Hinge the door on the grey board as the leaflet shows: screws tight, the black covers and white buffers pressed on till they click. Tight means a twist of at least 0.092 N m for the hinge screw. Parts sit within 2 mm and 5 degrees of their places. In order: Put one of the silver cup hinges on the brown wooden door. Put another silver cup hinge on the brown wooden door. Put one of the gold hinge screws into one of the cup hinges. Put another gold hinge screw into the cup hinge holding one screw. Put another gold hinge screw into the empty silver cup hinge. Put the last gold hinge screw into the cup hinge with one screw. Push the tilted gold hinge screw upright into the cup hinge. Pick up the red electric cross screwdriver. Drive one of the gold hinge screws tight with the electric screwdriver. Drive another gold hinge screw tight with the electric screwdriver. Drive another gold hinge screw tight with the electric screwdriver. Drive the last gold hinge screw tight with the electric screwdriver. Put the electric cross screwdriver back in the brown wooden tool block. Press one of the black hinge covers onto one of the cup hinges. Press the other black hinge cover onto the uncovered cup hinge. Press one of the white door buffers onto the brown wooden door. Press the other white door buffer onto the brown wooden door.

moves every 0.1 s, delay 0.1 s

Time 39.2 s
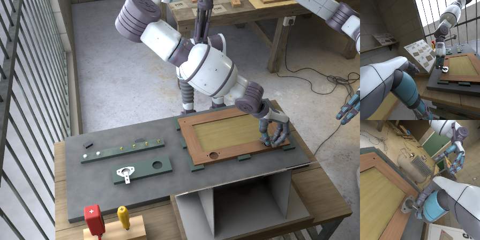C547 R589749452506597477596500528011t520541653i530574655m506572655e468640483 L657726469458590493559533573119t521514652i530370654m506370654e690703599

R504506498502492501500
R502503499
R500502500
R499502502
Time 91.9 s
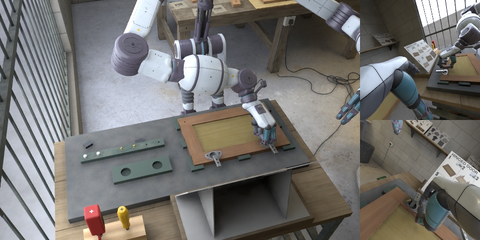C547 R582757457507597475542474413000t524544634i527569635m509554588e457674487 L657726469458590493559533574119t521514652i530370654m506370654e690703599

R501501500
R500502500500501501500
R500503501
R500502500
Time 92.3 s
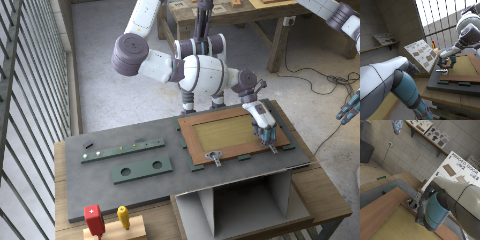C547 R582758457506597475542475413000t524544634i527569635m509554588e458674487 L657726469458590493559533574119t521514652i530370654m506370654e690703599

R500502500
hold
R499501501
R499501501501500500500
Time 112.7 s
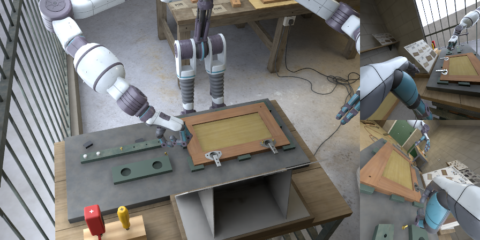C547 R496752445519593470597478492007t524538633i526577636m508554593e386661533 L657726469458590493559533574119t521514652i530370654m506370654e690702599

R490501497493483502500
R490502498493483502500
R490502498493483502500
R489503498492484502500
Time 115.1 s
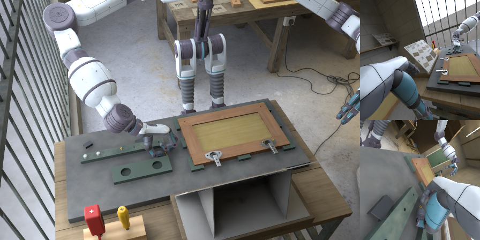C547 R486766449531588463589487544006t523539632i526577636m508554593e388670533 L657726469458590493559533573119t521514652i530370654m506370654e690702599

Rt502500502
Rt502504502i501496500
Rt502505502i501495500
Rt501504501i500495500
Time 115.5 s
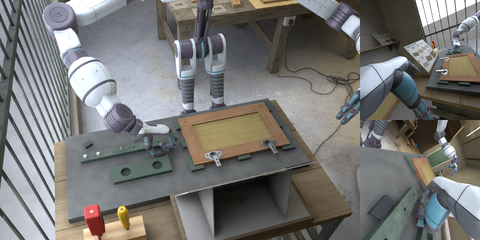C547 R486766449530588463589488544003t523541633i527575636m508554593e388670533 L657726469458590493559533574119t521514652i530370654m506370654e690702599

Ri500495500
Rt501503500i500495500
Rt502503500i501495500
Rt501504500i500495500
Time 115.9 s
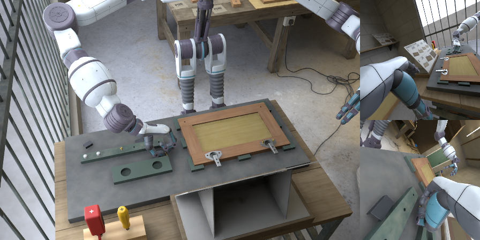C547 R487766449531588464589487544000t523543633i527570635m508554593e388670533 L657726469458590493559533574119t521514652i530370654m506370654e690702599

Rt501504500i501495500
Rt501504500
Rt501500500i500499500
Rt501502498i500497498m500500498
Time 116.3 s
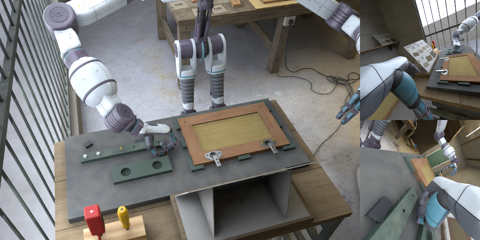C547 R487766449531588464589487544000t524545634i528569636m508554593e388670533 L657726469458590493559533574119t521514652i530370654m506370654e690702599

Rm500499496
hold
Rm500500496
Rm500500496
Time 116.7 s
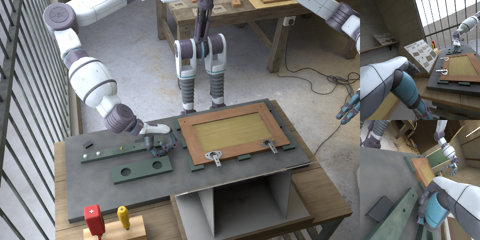C547 R487766449531588464589487544000t524545633i527569635m508554589e388670533 L657726469458590493559533574119t521514652i530370654m506370654e690702599

hold
Rm500500496
R499503499
R499501499
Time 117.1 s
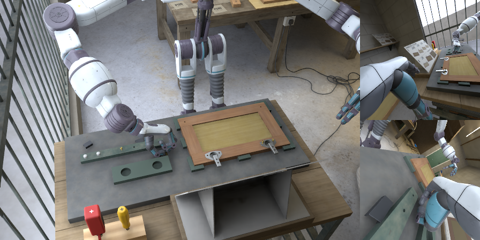C547 R487766449531588464589487544000t524545633i527569635m509554584e388670533 L657726469458590493559533574119t521514652i530370654m506370654e690702599

R498499499
R499497499
R500495499m500501500
R500493500i500498499
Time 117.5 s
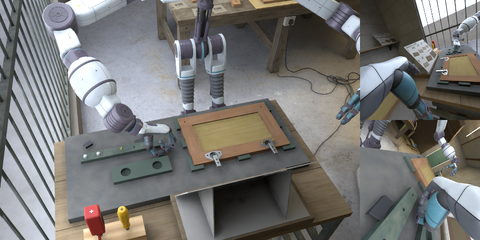C547 R486764448531588464589487544000t524545633i527568635m509554583e387669533 L657726468458590493559533573119t521514652i530370654m506370654e690702599

R500490501m500500501
R500485500
R502480500501501500500e498490501
R506476499504503500500
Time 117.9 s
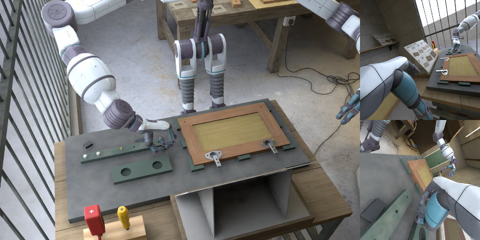C547 R487758449531588464589487544000t524545633i527569635m509554584e386667534 L657726469458590493559533573119t521514652i530370654m506370654e690702599

R511478499508506499500
R516487499512510499500
R518494497514511498500
R518497496513511498500
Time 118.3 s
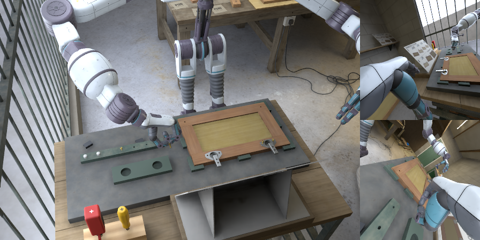C547 R493751448528592474593480529000t524545633i527569635m509554584e388665531 L657726469458590493559533574119t521514652i530370654m506370654e690702599

R518500498513511498500
R518500499513511498500
R517500498513512499500e509498488
R518500498513512499500e509497488
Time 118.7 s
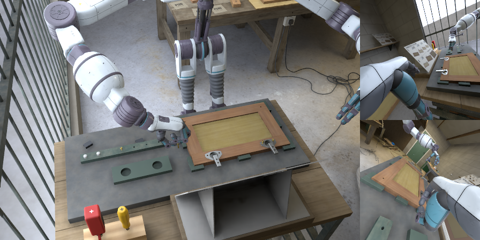C547 R501751448527596489596474507000t524545633i527569635m509554584e392665526 L657726469458590493559533573119t521514652i530370654m506370654e690702599

R518500498513511498500e509499489
R518500498513511498500
R517501498513511498500
R517501497513511498500
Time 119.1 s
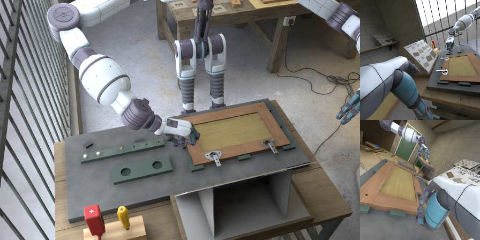C547 R509751447529596504595472485000t524545633i527569635m509554584e396665521 L657726468458590493559533574119t521514652i530370654m506370654e690702599

R517501498513511498500t500502500i501497499m500500501
R517500498513512499500
R518500498513512499500
R518500498513511498500
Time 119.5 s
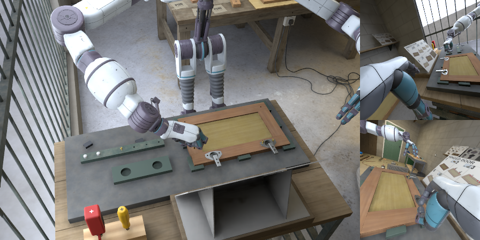C547 R517751447533593518590475463000t524545634i528568635m509554585e401665517 L657726469458590493559533574119t521514652i530370654m506370654e690702599

R517501498513511498500e510496490
R516501498512512498500e509496491
R516501498512512499500e507502494
R517502499513511499500e508505494
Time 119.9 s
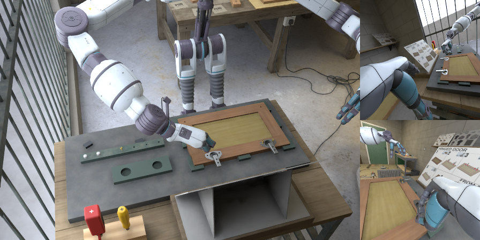C547 R524752447539587529581482444000t524545634i528568635m509554585e405664513 L657726468458590493559533574119t521514652i530370654m506370654e690702599

R517501499513511498500e509501492
R517501499513512498500e508499493
R517502499513512499500e508503494
R517500498513511499500
